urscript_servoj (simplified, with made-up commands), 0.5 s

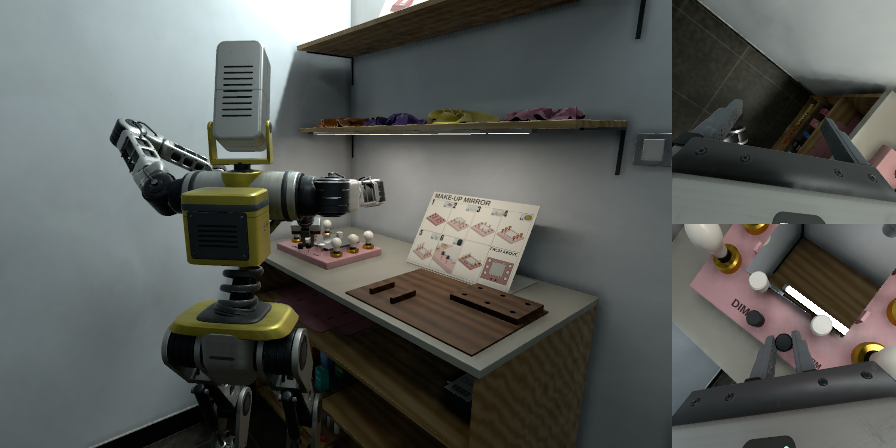R joints 84 20 -100 86 -125 65 71, 571 -44 69, 52 5 -86, 9 -100 0, 23. L joints 138 44 -144 122 -85 74 -47, 392 286 169, 12 32 -94, 94 -34 0, 110. Torso joints 388. Base. Camera -902 -377 493, 96 14 -22, 15 -99 -1
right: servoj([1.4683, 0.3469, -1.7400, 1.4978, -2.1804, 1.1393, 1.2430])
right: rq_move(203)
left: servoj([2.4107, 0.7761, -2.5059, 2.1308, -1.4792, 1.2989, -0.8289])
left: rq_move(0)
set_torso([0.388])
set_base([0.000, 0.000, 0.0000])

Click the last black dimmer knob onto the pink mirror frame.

right: servoj([1.4542, 0.3467, -1.7460, 1.4901, -2.1933, 1.1259, 1.2448])
right: rq_move(254)
set_base([0.000, 0.000, -0.0002])
